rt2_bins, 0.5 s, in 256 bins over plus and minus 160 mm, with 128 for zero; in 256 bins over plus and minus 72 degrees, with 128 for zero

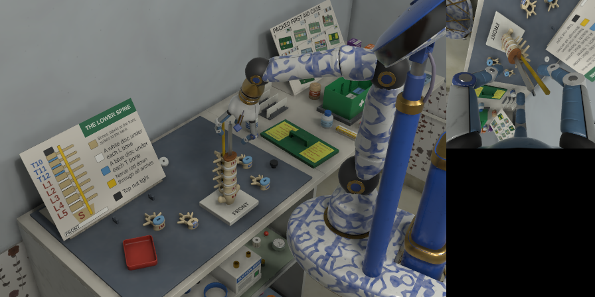R 433 48 1122, 34 -8 -94, 92 -18 35, 66, tips 0 -41 146, 35 21 146, -35 21 146. Base. Camera -268 1214 2102, 43 -67 -61, -85 -53 -1

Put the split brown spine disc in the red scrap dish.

0 128 128 57 128 128 128 136 128 128 128 128 128 128 128 128 128 128 128 128
